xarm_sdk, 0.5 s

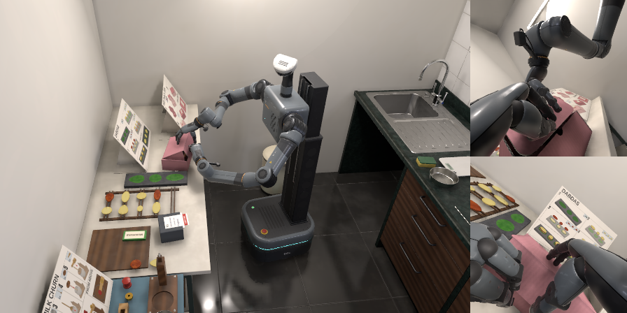R 589 -143 131, 11 -3 -99, 96 -24 11, 82, tips 17 -2 124, 28 97 125, 6 96 125, -17 95 121. L 552 -81 110, 10 -81 -58, -7 57 -82, 0, tips 16 -40 123, 24 -51 125, 6 -50 124, -13 -50 120. Base. Camera 884 1717 1475, -24 -75 -61, -96 29 3
right.set_servo_cartesian([589.3, -143.4, 130.7, 173.5, 0.1, 76.2])
right.set_gripper_position(727)
right.move_thumb(17.0, -2.3, 124.4)
right.move_index(28.2, 97.1, 124.6)
right.move_middle(5.6, 95.5, 124.7)
right.move_ring(-16.9, 94.6, 121.1)
left.set_servo_cartesian([551.6, -81.1, 110.3, -125.2, -0.3, -173.0])
left.set_gripper_position(0)
left.move_thumb(16.5, -40.1, 123.2)
left.move_index(23.9, -51.5, 124.6)
left.move_middle(5.6, -50.0, 124.4)
left.move_ring(-12.8, -49.6, 120.0)
base.move(0.0, 0.0, 0.0)

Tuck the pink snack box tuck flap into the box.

right.set_servo_cartesian([577.5, -140.6, 122.3, 173.9, 0.4, 76.2])
right.set_gripper_position(793)
right.move_thumb(17.0, -5.0, 124.0)
right.move_index(28.7, 98.5, 125.0)
right.move_middle(5.6, 100.6, 124.6)
right.move_ring(-17.1, 98.1, 120.9)
left.set_servo_cartesian([553.7, -82.3, 101.1, -125.3, -0.3, -173.0])
left.move_thumb(17.7, -43.2, 122.3)
left.move_index(23.8, -49.0, 123.7)
left.move_middle(5.6, -49.0, 123.3)
left.move_ring(-13.4, -51.5, 120.8)
